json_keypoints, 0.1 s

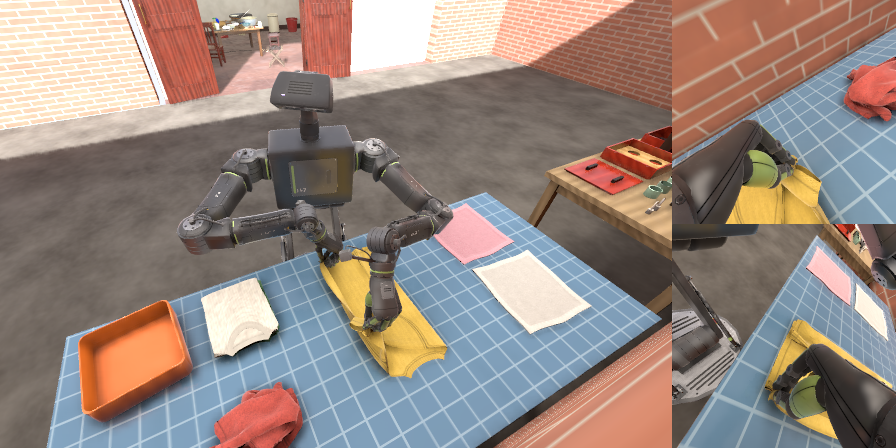R 308 6 821, 4 -22 -98, -18 96 -22, 0, tips 15 36 124, 22 48 125, 6 47 126, -13 47 122, -28 49 109. L 600 79 886, 4 -27 -96, -99 -14 0, 0, tips 13 -40 125, 22 -49 125, 2 -49 126, -12 -47 122, -28 -49 109. Base. Camera 984 -68 1607, -73 12 -68, 16 99 0
{"right": {"points": [303.0, 32.5, 938.4, 309.7, -3.3, 823.6, 306.0, 15.9, 819.2], "thumb": [14.6, 36.2, 123.9], "index": [22.3, 48.0, 124.9], "middle": [5.9, 47.4, 125.9], "ring": [-12.6, 46.7, 121.9], "little": [-27.7, 49.3, 109.1]}, "left": {"points": [595.2, 111.0, 1001.9, 589.9, 77.3, 886.4, 609.7, 80.2, 886.4], "thumb": [13.1, -40.4, 124.8], "index": [22.2, -49.0, 125.3], "middle": [1.8, -48.8, 125.7], "ring": [-12.4, -46.6, 121.8], "little": [-27.6, -48.8, 108.9]}, "base": [0.0, 0.0, 0.000]}

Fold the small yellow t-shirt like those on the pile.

{"right": {"points": [300.7, 40.9, 940.1, 308.1, 1.6, 826.6, 304.5, 20.6, 821.5], "thumb": [18.7, 66.3, 109.8], "index": [18.6, 31.8, 117.0], "middle": [5.0, 38.3, 121.0], "ring": [-12.6, 46.6, 121.9], "little": [-27.5, 49.9, 109.1]}, "left": {"points": [587.6, 127.5, 1008.1, 585.6, 90.1, 893.7, 605.1, 94.4, 893.7], "thumb": [18.4, -73.7, 108.6], "index": [18.5, -30.8, 116.8], "middle": [4.4, -39.4, 120.4], "little": [-27.5, -48.7, 108.9]}}
